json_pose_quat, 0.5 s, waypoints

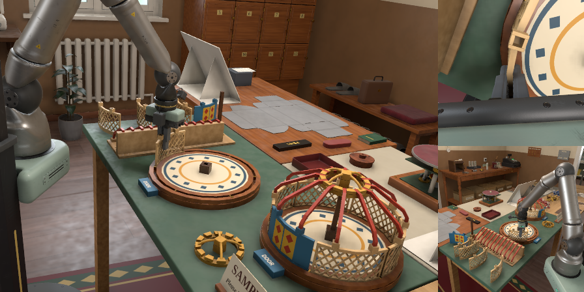R 214 -357 60, -1 0 -100, -22 -98 0, 6. Base. Camera -963 -712 596, 91 14 -39, 19 -98 10
{"arm": {"position": [0.214, -0.357, 0.060], "rotation": [0.002, -0.994, 0.109, 0.003], "gripper": 0.006}, "base": [0.000, 0.000, 0.000]}

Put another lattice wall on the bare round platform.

{"arm": {"position": [0.213, -0.357, 0.069], "rotation": [0.000, -0.994, 0.109, 0.000], "gripper": 0.018}}
